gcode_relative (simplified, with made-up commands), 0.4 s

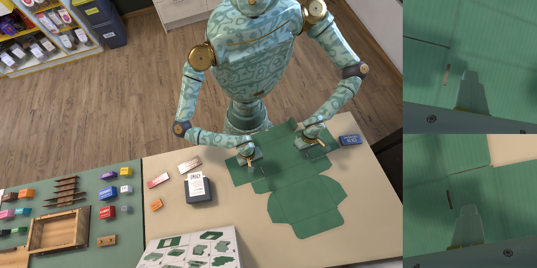R 473 -174 44, 30 12 -95, 1 -99 -12, 0. L 500 75 33, 29 -14 -95, 1 -99 15, 0. Base. Camera 687 -324 1061, -43 -3 -90, 31 93 -19

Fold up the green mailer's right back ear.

T1 G91 G1 X67.7 Y-43.6 Z-15.2 A-3.7 B-1.4 C-0.3 S0.0
T2 G91 G1 X51.4 Y6.0 Z-12.7 A3.3 B-1.7 C-0.2 S0.3
